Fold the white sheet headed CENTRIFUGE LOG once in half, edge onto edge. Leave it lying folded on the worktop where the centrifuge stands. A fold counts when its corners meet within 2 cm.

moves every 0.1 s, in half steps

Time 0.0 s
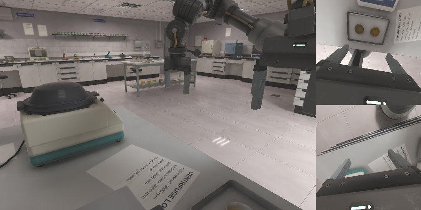C518 R518542426500600500553500415110e558457470 L556530321500600500447500585110e615438293

hold
R500504500 L500504500
R500518500e500518500 L500518500e500518500
R500534500e500536500 L500534500e500536500
R500548500e500546500 L500548500e499546498
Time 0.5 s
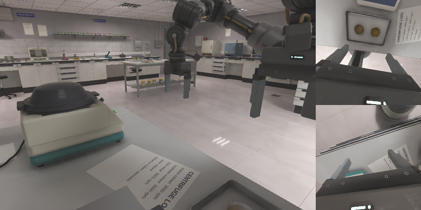C518 R518548426500600500553500415110e558461470 L556535321500600500447500585110e614442293

R499552498e496548501 L500552500e497546499
R502550499e498546501 L502550499e497544499
R502540499e500542500 L502540499e500542500
R500540500e500542500 L502540499e500542500
R500536500e502540499 L500536500e503540501
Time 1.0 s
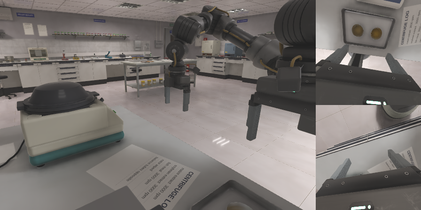C518 R518560426500600500553500415110e557473470 L556548321500600500447500585110e614454293

R500526500e506532498 L499526498e505534502
R500508500
hold
hold
hold
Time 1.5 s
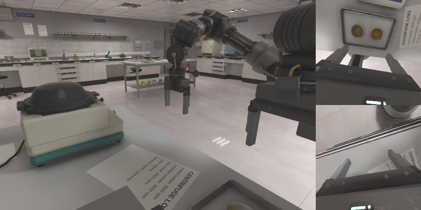C518 R518562426500600500553500415110e558476470 L556550321500600500447500585110e615458293

hold
R490502484500496500496
R481500464500492500488
R469500441500488500500
R459502423500486500491 L499500498
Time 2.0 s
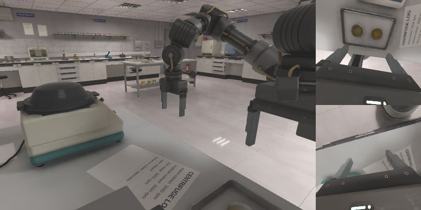C518 R513563417500600500558500419091e554474463 L556550321500600500447500585110e615458293

R452506415500484500500
R451510413500484500492
R453512417498484501500
R455516418498484501492
R455522418498484501500e454516421
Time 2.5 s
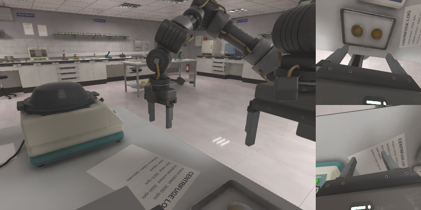C518 R500566394501600500570500429074e541470439 L556550321500600500447500585110e615458294

R454528421499484503490e454530427
R454536423499482503500e457532424
R458546428500482500494e463534422
R463558436500484500500
R471568446498488501500
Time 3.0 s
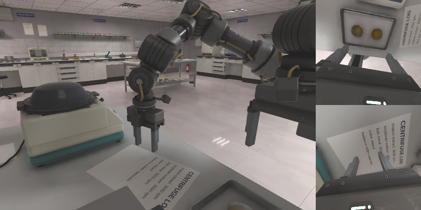C518 R490579375501600501580500440058e530479417 L556550321500600500447500585110e615458293

R479568465499492503500
R487562481
R493546492
R497530499
R500514500
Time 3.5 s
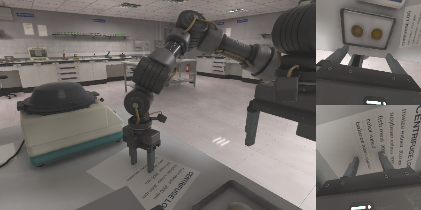C518 R487592371500600500582500442058e525489410 L556550321500600500447500585110e615458293

hold
hold
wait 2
R500500500
R501504497e497510503
R502508495500502500500
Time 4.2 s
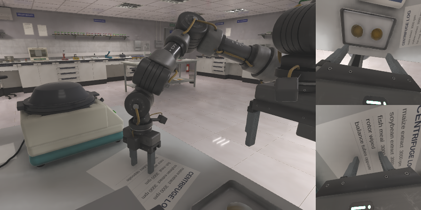C518 R487592370500600500581500442058e525490411 L556550321500600500447500585110e615458293

R504510494
R503510497
R501510497
R500512500
R500512500
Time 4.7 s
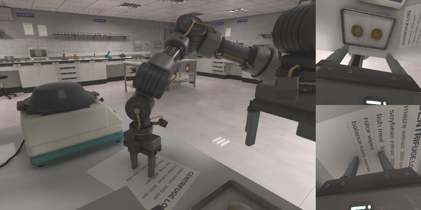C518 R488595370500600500581500441058e524492410 L556550321500600500447500585110e615458293

R500500500
hold
hold
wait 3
R500504500
R502506499500500500490
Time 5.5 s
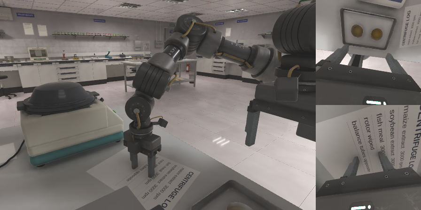C518 R488595370500600500581500441058e524492410 L556550321500600500447500585110e615458293

R502506499500500500490
R500506500500500500490
hold
R501506502500500500490
R501506502500500500490
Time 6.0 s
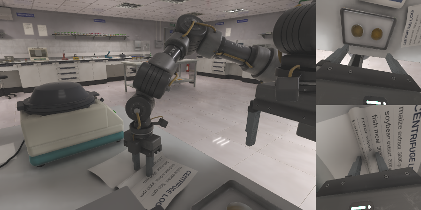C518 R488595370500600500581500441038e524492410 L556550321500600500447500585110e615458293

R501506502500500500490
R501506502500500500490
R498506501502500499490
R498506501502500499490
R500506500500500500491
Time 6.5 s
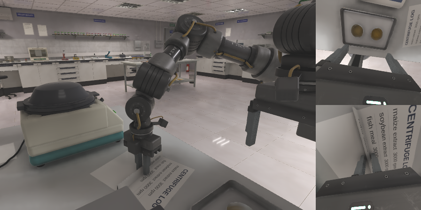C518 R488595370500600500581500441018e524492410 L556550321500600500447500585110e615458293

R501506502500500500491
R499506503500500500495
hold
hold
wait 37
R498490501
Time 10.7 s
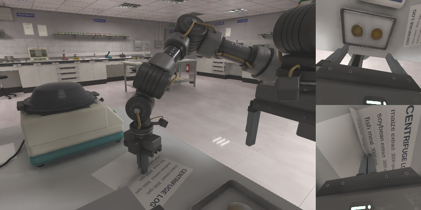C518 R488595370500600500581500441002e524492410 L556550321500600500447500585110e615458293

R498474501
R497460499505490509500e508480504
R496456499512480517500e505486502
R492452496514476523500e506486500
R490456495514474523500e506484500
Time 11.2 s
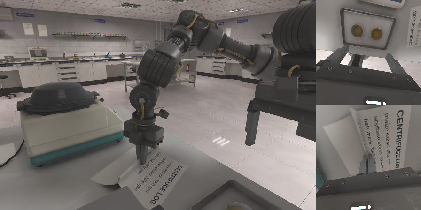C518 R487585369489599506587512451002e526488411 L556550321500600500447500585110e615458293

R487460494512474523500e506484500
R485460494511474526500e509480501
R486460496511474526500e510480503
R487460494508474525500
R485464494507474525500
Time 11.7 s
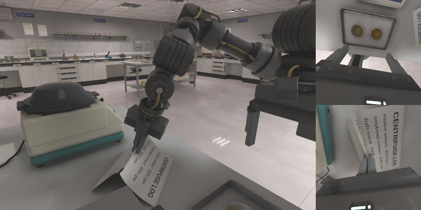C518 R483574368465593509590536475002e528482412 L556550321500600500447500585110e615458293

R485466494505474526500
R486468496505474526500
R488470496505474526500
R490470495503476527500
R490472497501476527500
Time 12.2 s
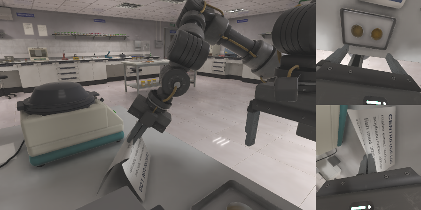C518 R479566367442582502582558498002e531477416 L556550321500600500447500585110e615458293

R491474499499474528500
R495478498496474527500
R497480499496474527500
R503484501496474527500
R510490503494474525500e500536574
